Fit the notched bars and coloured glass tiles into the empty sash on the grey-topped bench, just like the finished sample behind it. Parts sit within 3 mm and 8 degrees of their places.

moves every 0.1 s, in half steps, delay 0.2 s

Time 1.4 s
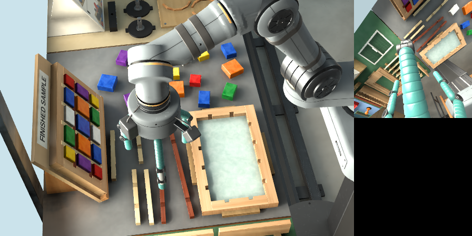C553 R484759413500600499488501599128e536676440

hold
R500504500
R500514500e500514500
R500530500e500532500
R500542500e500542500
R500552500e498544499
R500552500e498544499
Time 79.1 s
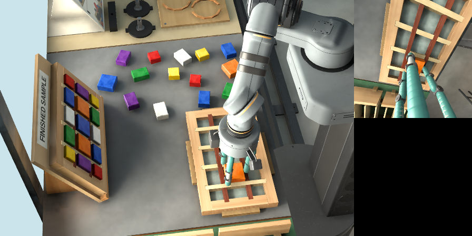C553 R530828447498600501539500592059e547720492

hold
R500502500
hold
hold
R500502500500500500510
R500502500500500500505
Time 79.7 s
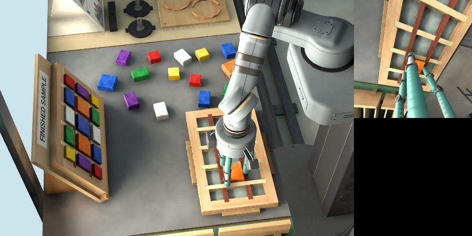C553 R530830447501600500539500592059e546721492

hold
hold
R499492502
R496478503
R481468517500496500500
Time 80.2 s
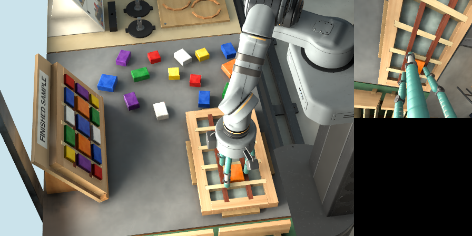C553 R530830447501600500539500592064e546721492

R456468541500488500500
R432478565500482500500e476490551
R416488580500476500500
R411496586500470500500
R409500585500464500500
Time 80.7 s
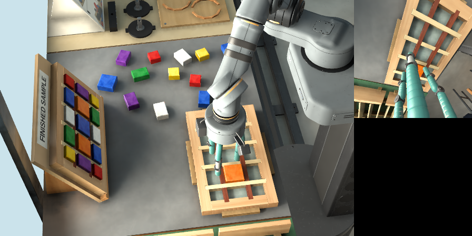C553 R521823455500600499531500595064e543717500

R409500585502462501500
R409500585502460501500
R411500586502458501500
R411500586502456501500
R409500585500456500500
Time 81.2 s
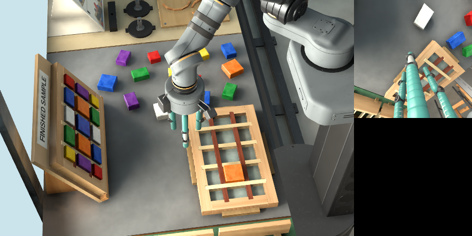C553 R496823478500600499499501600064e532718513

R409502585500456500500
R409502585502456501500
R409500585501458503500
R409500585501460503500
R409500585501464503500
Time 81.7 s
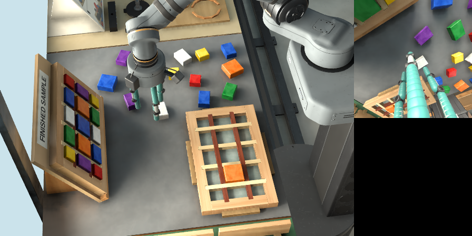C553 R471823501501600500459501591064e518723524

R410502583501466503500
R413504581500470500500
R425508571502478501500
R443512550501486503500
R464514529501492503500
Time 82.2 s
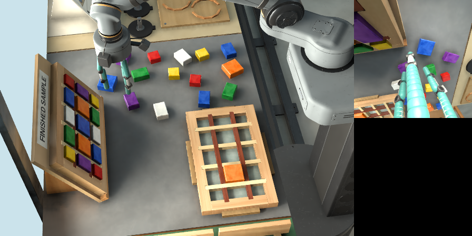C553 R447823523501600499432501573064e503734533

R482514516501496503500
R493510506
R497504501
hold
hold
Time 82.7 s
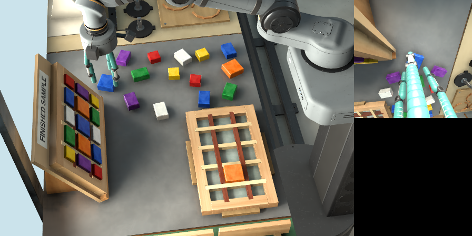C553 R439826531500600499427501568064e496743535

hold
hold
R501500498
hold
hold
hold
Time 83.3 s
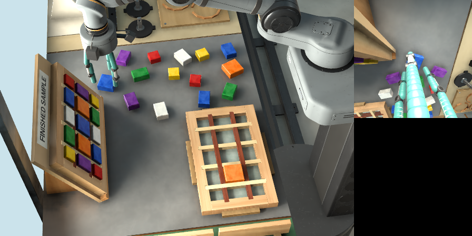C553 R438826531500600500427500568064e497742535

R496514500500500500506
R493528501
R493532501
R497524501
hold
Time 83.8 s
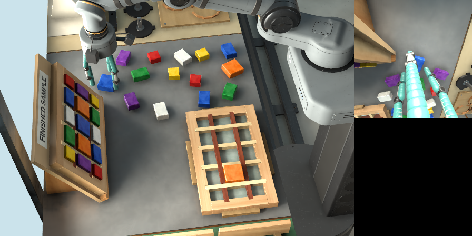C553 R438830531500600500427500568070e496745535

R502502501
hold
hold
R500500500500500500483
hold
hold
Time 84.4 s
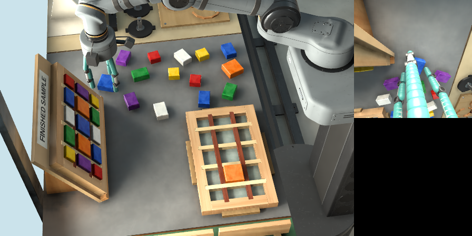C553 R437832531500600500427500568070e495746535

hold
hold
hold
R500500500500500500492
hold
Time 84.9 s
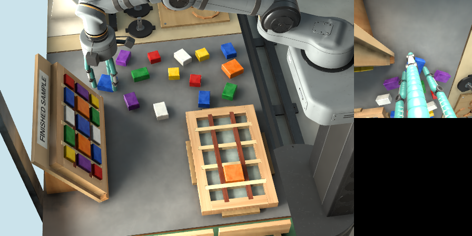C553 R437832531500600500427500568059e495746535

R498492499
R498476499
R511458492e513476500
R530442479500498500504
R556444460500494500500
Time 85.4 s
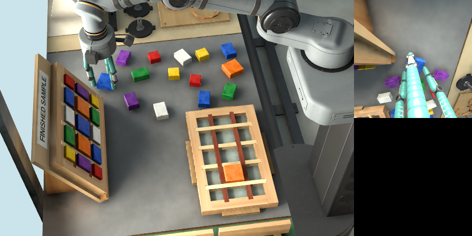C553 R437829531500600500427500568059e495745535

R579462440500492500500
R595482425500492500500
R600492424497490501500
R599496425496490500500
R599498425496488498500
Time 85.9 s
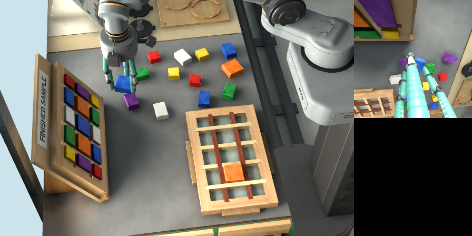C553 R453820519498600500424498564059e509728532

R598500424498488499500
R598500423498488499500e558476475
R598498423497488501500
R599498425496486500500
R598500424496486498500
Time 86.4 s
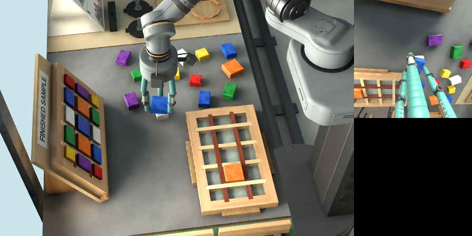C553 R482819497496600498417498555059e528717526

R598500424498488499500
R598500423497488501500
R598498423497488501500
R594500427498490499500
R585504432498492499500
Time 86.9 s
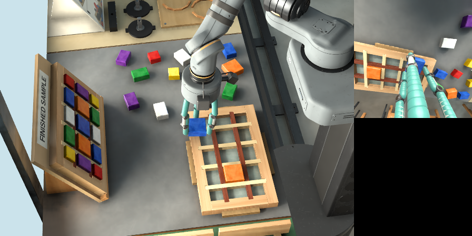C553 R509820477494600495411497545059e542711518

R568508446498494499500
R548508463498496499500
R527510480
R511510490
R504508497
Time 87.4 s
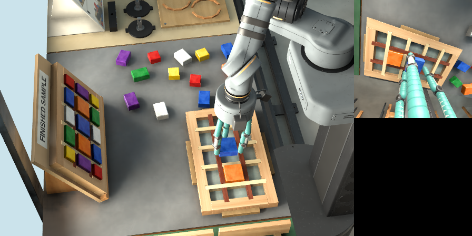C553 R528821462494600494408497540059e551710510

hold
hold
R500498500
hold
R500504500500498500500
R500510500
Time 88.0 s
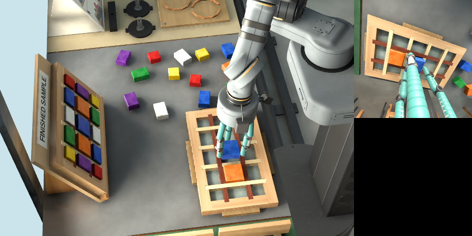C553 R529823462495600493408498540059e551711508

R500514500
R500514500
R503512504
R505506504e506508505
R503504504501500498500e500508500
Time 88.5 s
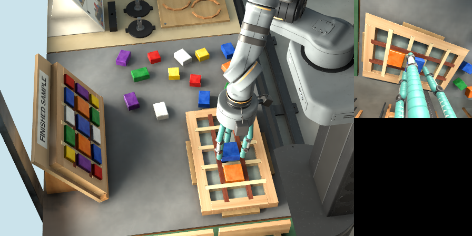C553 R529825462495600493408498539059e550712507

R499506502505500494500e488512488
R495510496508500493500e481512475
R495512496510500494500e482510474
R499512497e491512482
R501510498503500499500
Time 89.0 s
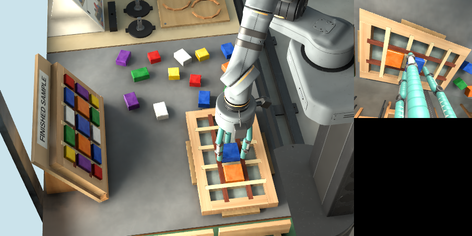C553 R529827462498600497408500539059e549715505

R500506500
R500504500
hold
hold
R500504500498500499510
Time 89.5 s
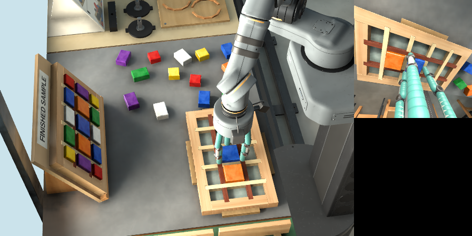C553 R529829462500600500408500539059e547717502

R500504500500500500505
hold
hold
R499490502
R500476504
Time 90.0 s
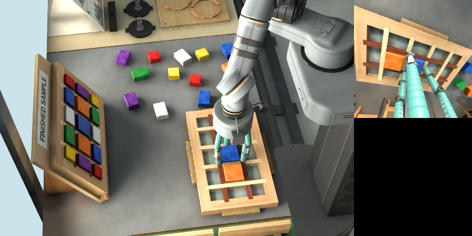C553 R529830462500600500408500539064e547717501

R503468526498498499500
R508470559500494500500
R509478593500490500500
R513488612500486500500
R515494622501484498500
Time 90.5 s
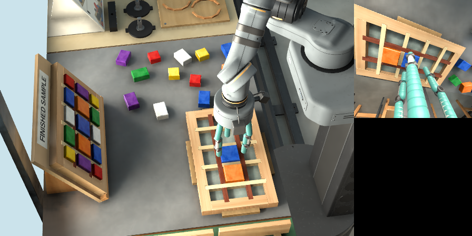C553 R529824468500600500407500537064e549712509

R514498624503482499500
R513500623503480499500
R514500624503480499500
R514500624501480498500
R514500624501480498500e541494572
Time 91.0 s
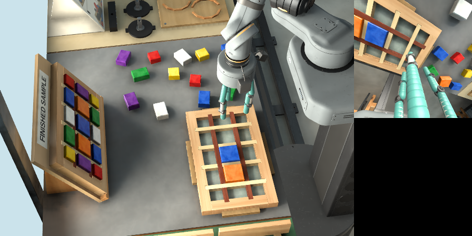C553 R532823499499600499402500522064e557704531

R513502623503482499500e546502566
R515504618503486499500e540504556
R513508599503488499500e528500544
R508512572503492499500e513502528
R503514546
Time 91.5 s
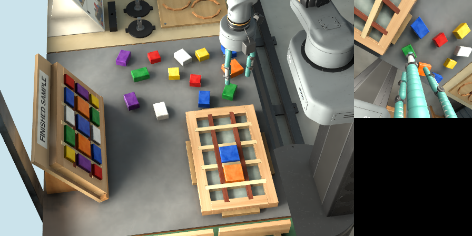C553 R536823532500600499400500505064e567703550

R500514522502498501500
R498510508
hold
hold
R500500500
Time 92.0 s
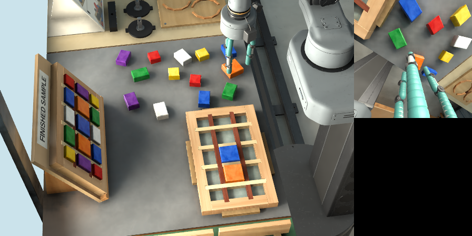C553 R537826544500600499400500501064e568704554

hold
R500508500500500500506
R497522501
R497530501
R499526502
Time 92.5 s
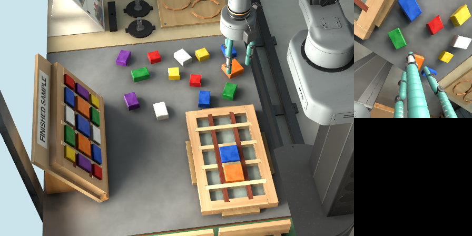C553 R537827544500600500400500501066e568704554

R500514500
R500504500
hold
hold
R500500500500498500483
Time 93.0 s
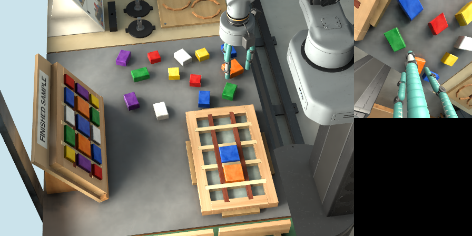C553 R536832544500600500400500501070e563706553

hold
hold
hold
hold
hold
R500502500500500500492
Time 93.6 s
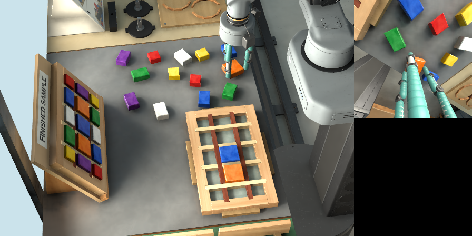C553 R536832544500600500400500500060e563706553

hold
R500492500
R500474500
R498456486500502500500
R494442457500506500504
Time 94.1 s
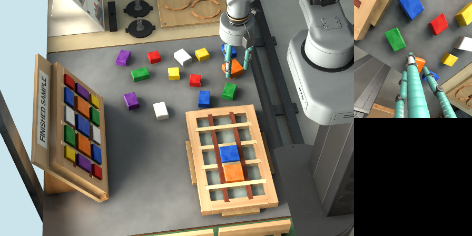C553 R536832544500600500400500500059e563706553

R488448422500512500500
R481468391497518501500
R479486375495522502500
R480496369493524501500
R480500369492526503500e471520440
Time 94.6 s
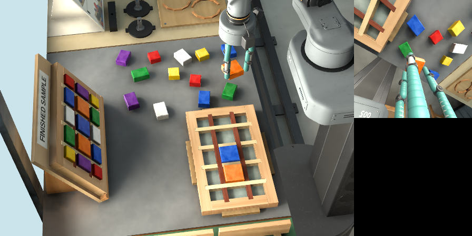C553 R534820529499600499400499509059e569702549

R480500369494526504500
R481502372494524504500
R480504378494522504500
R483508399494516504500
R489510429494510504500
